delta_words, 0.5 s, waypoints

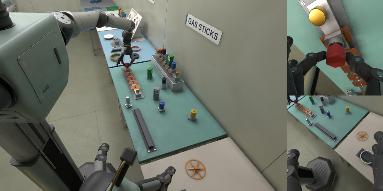R -22 336 156, 28 58 76, 90 13 -42, 126, tips 0 -75 145, 23 74 147, 0 74 147, -23 74 147. L -140 703 1177, -6 98 -21, 98 1 -21, 28, tips 0 25 144, 23 -78 145, 0 -21 145, -23 -77 145. Base. Camera 798, 0 67 75, 100 0 0

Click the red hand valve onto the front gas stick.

R near 1 tipaway 0 L left 1 up 3 tipright 1 open 2t500501500i500500500m500499500r500500500 B500500500
